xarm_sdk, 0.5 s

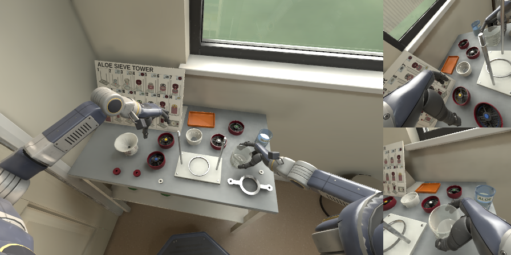R 435 -245 44, 18 68 -71, 97 -26 -1, 75, tips 15 3 124, 24 92 125, 6 93 125, -10 43 56, -22 42 51. L 536 94 153, 0 -1 -100, -64 77 0, 92, tips 15 7 124, 24 -100 125, 6 -100 125, -10 -41 66, -21 -39 59. Base. Head -5 52. Camera 109 -8 683, 62 -5 -79, -9 -100 0
right.set_servo_cartesian([434.9, -245.0, 44.1, -179.5, -44.5, 74.7])
right.set_gripper_position(664)
right.move_thumb(14.9, 2.6, 124.3)
right.move_index(24.0, 91.9, 125.3)
right.move_middle(6.5, 93.2, 125.4)
right.move_ring(-10.1, 42.6, 55.6)
right.move_little(-22.0, 42.2, 50.6)
left.set_servo_cartesian([535.7, 93.9, 153.0, -179.7, -0.4, -139.9])
left.set_gripper_position(818)
left.move_thumb(15.3, 7.1, 124.3)
left.move_index(24.1, -100.4, 125.1)
left.move_middle(6.4, -100.3, 125.0)
left.move_ring(-10.3, -40.5, 66.2)
left.move_little(-21.3, -39.4, 59.2)
base.move(0.0, 0.0, 0.0)
head.move(-5.1, 51.6)

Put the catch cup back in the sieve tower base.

right.set_servo_cartesian([427.6, -275.1, 75.6, -179.5, -44.5, 74.7])
right.set_gripper_position(845)
right.move_thumb(14.9, -9.4, 124.3)
right.move_index(23.9, 102.6, 125.6)
right.move_middle(6.5, 102.1, 125.5)
right.move_ring(-10.0, 40.8, 62.2)
right.move_little(-20.7, 38.9, 59.3)
left.set_servo_cartesian([535.7, 93.8, 153.1, -179.7, -0.4, -139.9])
left.set_gripper_position(817)
left.move_thumb(15.4, 7.0, 124.3)
left.move_index(24.0, -101.0, 125.1)
left.move_middle(6.4, -100.5, 125.0)
left.move_ring(-10.3, -40.6, 66.4)
left.move_little(-21.5, -39.4, 58.5)
base.move(-0.1, 0.1, 0.0)
